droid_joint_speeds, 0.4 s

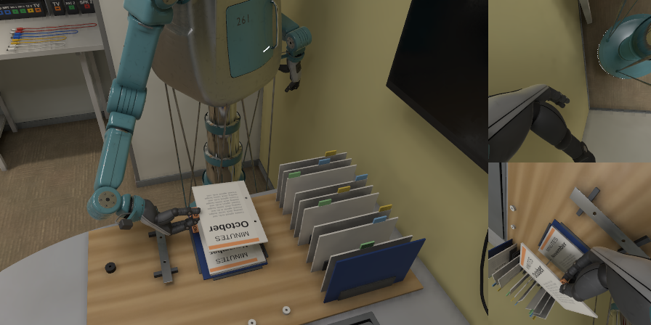R joints -14 14 45 67 82 -92 62, 251 -381 872, 59 79 16, 11 12 -99, 0, tips 15 39 124, 21 54 125, 4 53 125. L joints -46 22 -4 133 1 -103 24, 15 318 888, -80 14 -59, -60 -29 74, 96, tips 15 12 123, 21 -106 124, 4 -106 125. Torso joints 456. Base. Camera 728 -795 1592, -47 59 -66, 77 63 2

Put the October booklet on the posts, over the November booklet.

[0.09, 0.00, 0.02, -0.34, 0.02, 0.11, -0.36, 1.00, 0.000, 0.000, 0.000, 0.000, 0.000, 0.000, 0.000, 0.000, 0.000, 0.00, 0.00, 0.00, 0.00, 0.00, 0.00, 0.00, 0.00, 0.000, 0.000, 0.000, 0.000, 0.000, 0.000, 0.000, 0.000, 0.000, 0.000, 0.000, 0.000, 0.000]
